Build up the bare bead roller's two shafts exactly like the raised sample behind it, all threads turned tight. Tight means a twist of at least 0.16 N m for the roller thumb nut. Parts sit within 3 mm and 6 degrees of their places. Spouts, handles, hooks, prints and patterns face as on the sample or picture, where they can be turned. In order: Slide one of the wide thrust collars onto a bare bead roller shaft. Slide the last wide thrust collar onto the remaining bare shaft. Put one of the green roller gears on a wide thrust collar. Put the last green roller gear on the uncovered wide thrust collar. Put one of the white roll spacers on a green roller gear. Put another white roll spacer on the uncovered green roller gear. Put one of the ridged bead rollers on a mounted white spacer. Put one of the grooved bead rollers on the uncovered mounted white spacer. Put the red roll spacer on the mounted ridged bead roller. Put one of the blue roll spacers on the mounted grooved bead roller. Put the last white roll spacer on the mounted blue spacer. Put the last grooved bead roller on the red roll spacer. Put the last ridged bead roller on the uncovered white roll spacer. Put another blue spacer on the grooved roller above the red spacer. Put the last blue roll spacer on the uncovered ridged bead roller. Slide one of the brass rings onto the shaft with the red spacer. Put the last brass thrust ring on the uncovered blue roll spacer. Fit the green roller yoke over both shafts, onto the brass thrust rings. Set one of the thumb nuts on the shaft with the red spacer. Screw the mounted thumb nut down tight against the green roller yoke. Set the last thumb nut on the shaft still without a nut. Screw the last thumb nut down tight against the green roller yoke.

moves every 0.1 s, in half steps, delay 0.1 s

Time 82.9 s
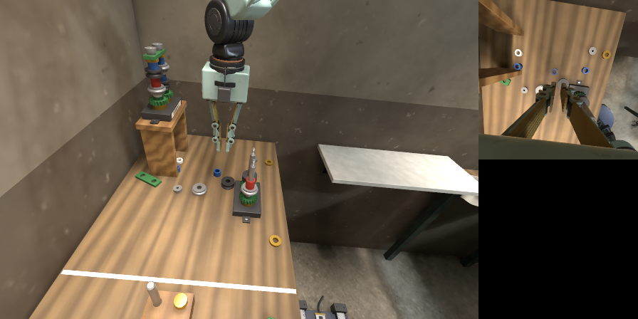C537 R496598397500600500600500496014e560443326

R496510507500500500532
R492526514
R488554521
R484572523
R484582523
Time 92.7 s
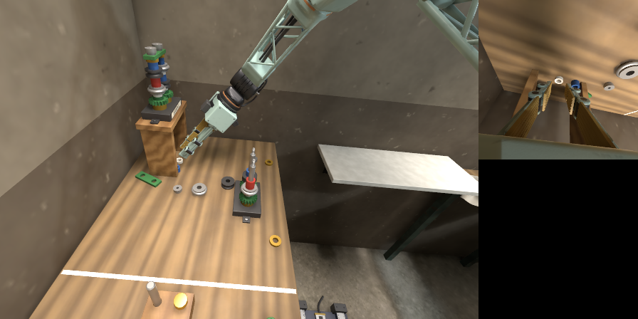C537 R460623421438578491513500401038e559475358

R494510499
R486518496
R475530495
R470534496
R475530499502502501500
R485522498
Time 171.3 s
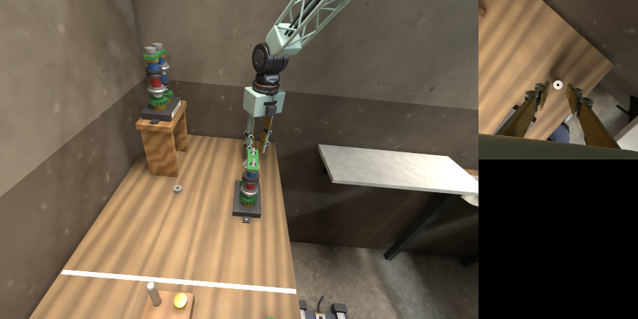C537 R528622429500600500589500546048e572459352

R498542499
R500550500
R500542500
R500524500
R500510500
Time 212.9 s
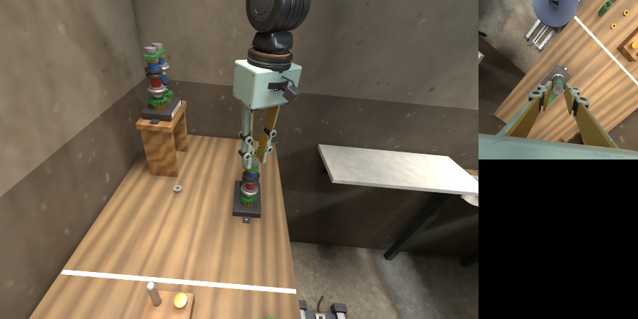C537 R519586367500600500416500446036e577421304

R500500500500500500478
hold
hold
hold
R500500500500502500500
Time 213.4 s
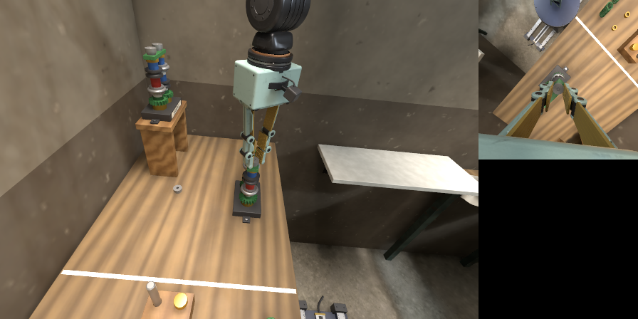C537 R519586367500600500416500446027e577421304

R500500500500514500500
R500500500500532500500
R500500500500554500500
R500500500500570500500
R500500500500580500500
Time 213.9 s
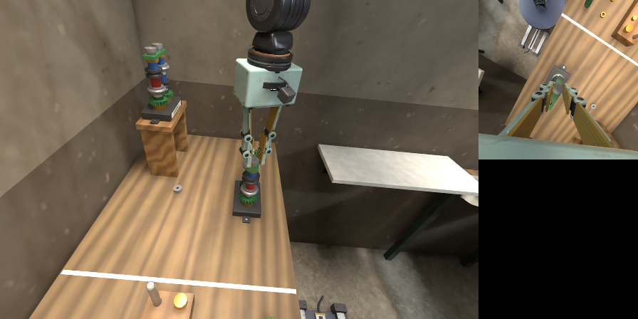C537 R519587367500600500402500480027e577421304

R500502500500582500500
R500502500500582500500
R500502500500580500500
R500502500500580500500
R500502500500582500500
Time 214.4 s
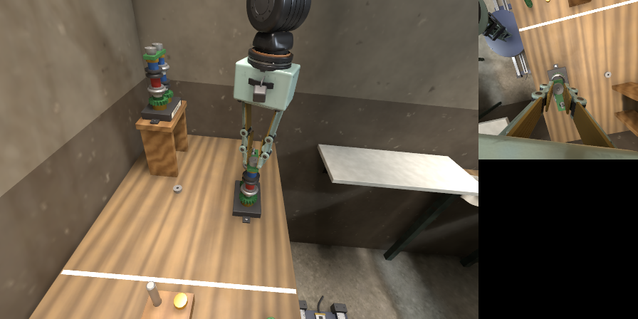C537 R519587367500600500415500553027e577421304

R500502500500582500500
R500502500500582500500
R500502500500582500500
R500502500500582500500
R500502500500580500500
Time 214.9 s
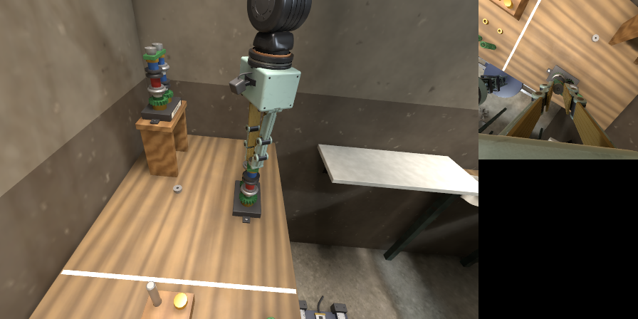C537 R519587367500600500475500597027e577421304

R500502500500580500500
R500502500500582500500
R500502500500582500500
R500502500500582500500
R500502500500582500500
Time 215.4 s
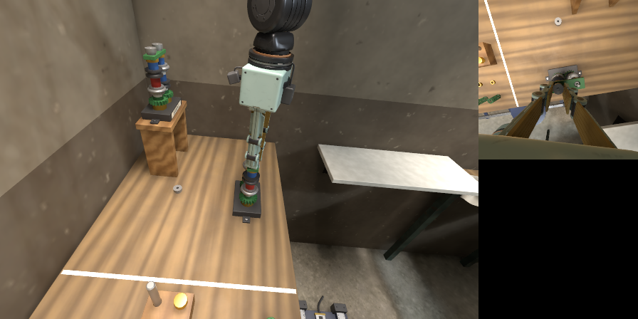C537 R519587367500600500549500587027e577421304

R500502500500582500500
R500502500500582500500
R500502500500580500500
R500502500500580500500
R500502500500582500500
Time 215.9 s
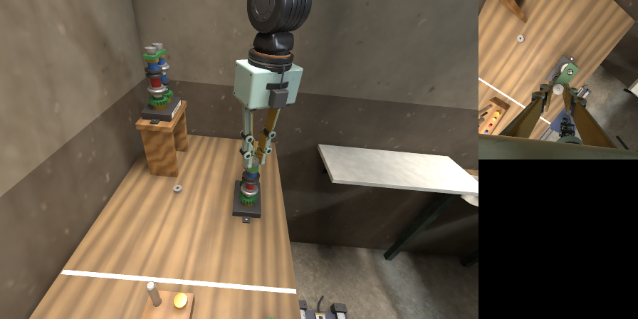C537 R519587367500600500595500530027e577421304

R500502500500582500500
R500502500500582500500
R500502500500582500500
R500502500500574500500
R500502500500562500500
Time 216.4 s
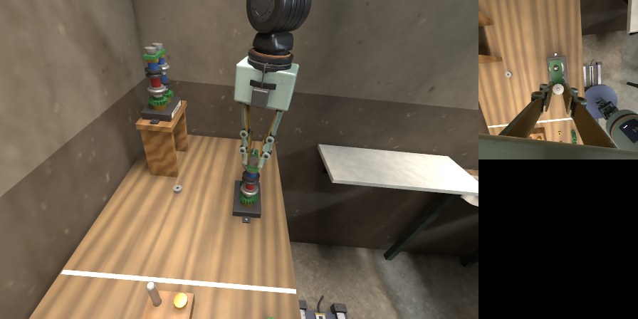C537 R519587367500600500591500459029e577421304

R500502500500542500500
R502502501500520500500
hold
hold
R500500500500514500500
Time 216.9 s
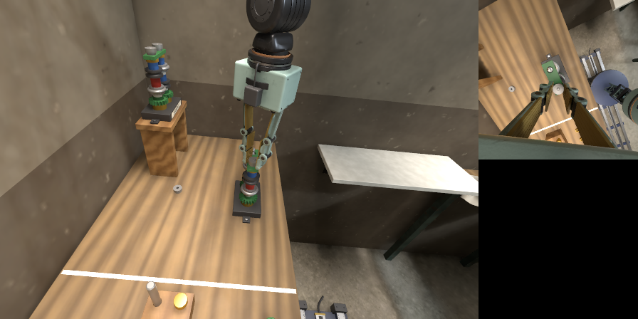C537 R519587367500600500582500443028e577421304

R500500500500528500500
R500500500500540500500
R502500501500546500500
R502500501500550500500
R500498500500550500500
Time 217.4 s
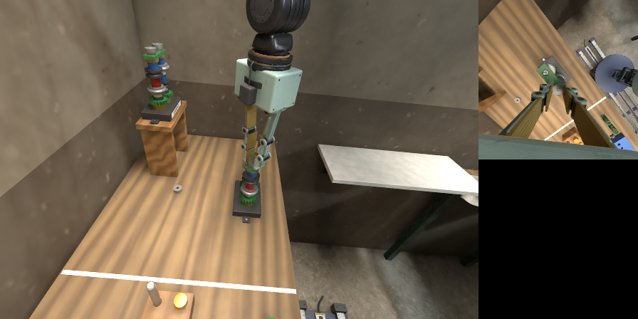C537 R519587367500600500556500417027e577421304

R498498499500550500500
R498498499500552500500
R500498500500546500500
R500498500502536501500
R500498500500520500500
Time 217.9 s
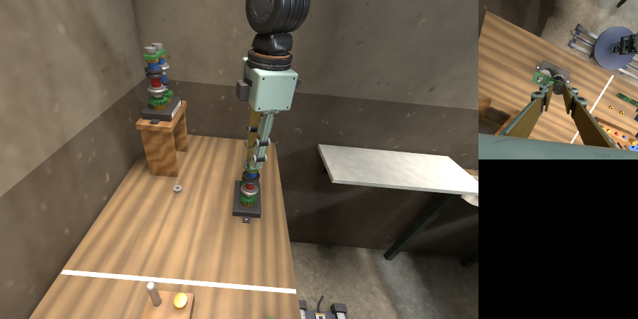C537 R519587367500600500520500402029e577421304

R500498500500508500500
hold
hold
R500496500500502500512
R499492502
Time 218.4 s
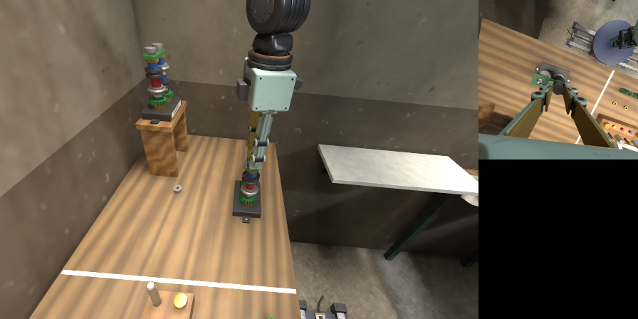C537 R519587367500600500517500401028e577421304

R496480502500500500500
R489466503500494500519
R467474504500482500500
R441490510501472498500
R430510513500466496500
